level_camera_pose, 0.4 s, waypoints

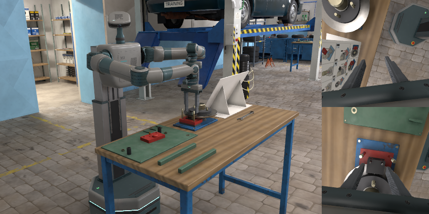R 176 529 1826, 0 100 0, -75 0 66, 66. L 213 431 2142, 0 100 0, -95 0 31, 60. Base. Camera 621, -1 27 96, 100 3 0
R544632706500600500425500566066 L553608785500600500405500531060 B500500500

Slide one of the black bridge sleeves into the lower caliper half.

R531619697499600500425500566066 L553608786
